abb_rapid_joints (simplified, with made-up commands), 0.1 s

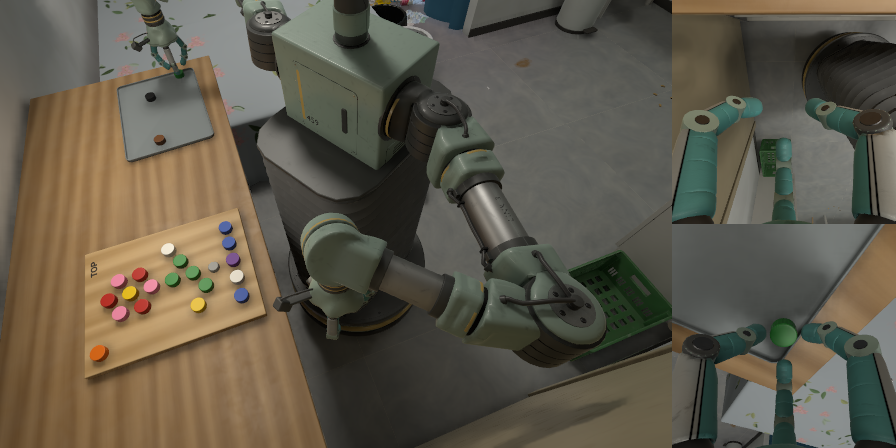R joints 95 123 -97 84 -126 105 -135, 67 -737 823, 0 0 -100, -45 -89 0, 40, tips 0 -28 147, 25 14 147, -24 14 147. L joints 95 59 -84 131 -121 118 -55, 366 256 914, 0 0 -100, 2 -100 0, 48, tips 0 32 146, 28 -16 147, -27 -16 147. Torso joints 270. Base. Camera 521 420 1574, -37 -37 -85, -66 75 -4
T_ROB_R: MoveAbsJ [95.4,123.2,-96.9,84.4,-126.1,105.4,-135.1], v10, fine, tool0;
T_ROB_R: g_MoveTo 40.5;
T_ROB_R: Set_thumb [0.0,-28.3,146.5];
T_ROB_R: Set_index [24.6,13.8,146.7];
T_ROB_R: Set_middle [-24.2,14.4,146.6];
T_ROB_L: MoveAbsJ [95.0,58.7,-83.8,131.2,-121.2,118.1,-55.4], v10, fine, tool0;
T_ROB_L: g_MoveTo 48.2;
T_ROB_L: Set_thumb [0.0,32.1,146.1];
T_ROB_L: Set_index [28.1,-16.3,146.8];
T_ROB_L: Set_middle [-27.3,-16.2,146.7];
Set_torso [269.8];
Set_base [0.0,0.0,0.0];

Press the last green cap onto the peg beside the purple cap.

T_ROB_R: MoveAbsJ [98.5,123.2,-100.9,83.9,-126.6,103.3,-134.2], v200, fine, tool0;
T_ROB_R: g_MoveTo 30.6;
T_ROB_R: Set_thumb [0.0,-23.9,146.5];
T_ROB_R: Set_index [20.1,11.8,146.7];
T_ROB_R: Set_middle [-20.7,11.9,146.5];
T_ROB_L: MoveAbsJ [95.0,58.7,-83.9,131.2,-121.2,118.0,-55.4], v10, fine, tool0;
T_ROB_L: Set_thumb [0.0,32.7,146.3];
T_ROB_L: Set_index [28.1,-16.0,146.3];
T_ROB_L: Set_middle [-27.9,-16.5,146.2];
Set_base [-0.1,0.0,0.0];
